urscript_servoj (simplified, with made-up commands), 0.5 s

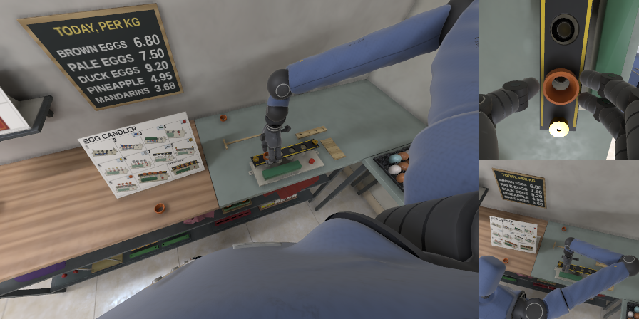R joints 100 49 -123 126 -66 -9 -22, 569 -275 94, -1 -1 -100, -100 -8 1, 47, tips 0 -35 177, 15 34 178, -15 35 178. Torso joints 806. Base. Head -14 56. Camera 125 -25 789, 54 -13 -83, -25 -97 0
servoj([1.7426, 0.8547, -2.1515, 2.1937, -1.1474, -0.1598, -0.3797])
rq_move(176)
set_thumb([0.000, -0.035, 0.177])
set_index([0.015, 0.034, 0.178])
set_middle([-0.015, 0.035, 0.178])
set_torso([0.806])
set_base([0.000, 0.000, 0.0000])
set_head([-0.2486, 0.9798])

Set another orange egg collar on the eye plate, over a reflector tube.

servoj([1.7657, 0.8123, -2.1153, 2.2329, -1.1823, -0.1305, -0.2933])
